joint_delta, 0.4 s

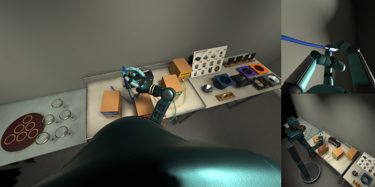R joints 41 10 126 82 -100 -48, 451 -10 1342, 53 71 46, -33 -32 89, 24, tips 0 30 106, 16 9 154, -11 7 152. Torso joints 830. Base. Camera 96 -14 1709, 50 -10 -86, -20 -98 0

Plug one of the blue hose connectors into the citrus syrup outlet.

R580387458474433320485t500500500i485491493m514492492 B500500500
